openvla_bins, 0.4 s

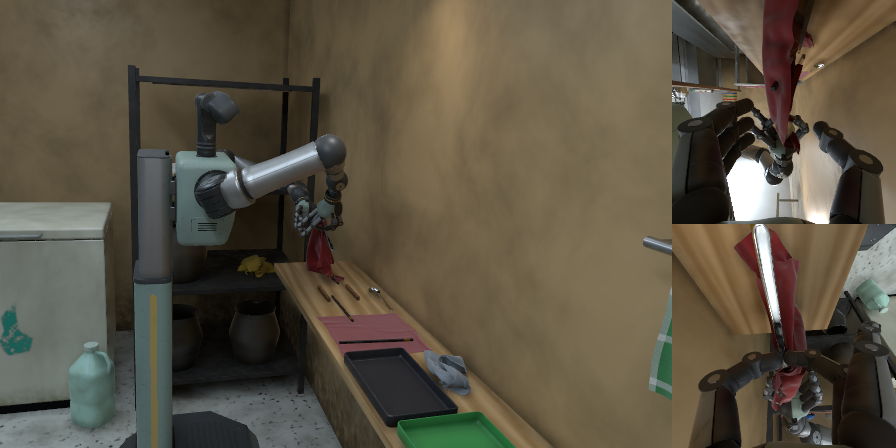R -43 24 2115, -20 75 63, -95 1 -31, 0, tips 0 -10 128, 23 89 140, 0 7 130, -23 94 137. L -92 -2 2248, 27 52 -81, 96 -5 29, 69, tips 0 44 145, 23 -43 147, 0 -43 147, -23 -43 146. Base. Camera 691, 6 -97 -23

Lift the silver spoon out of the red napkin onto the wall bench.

128 128 128 128 128 128 0 128 128 128 128 128 128 128 128 128 128 128 128 143 146 88 128 128 128 122 128 124 128 128 131 128 128 131 128 128 131 128 128 128 128
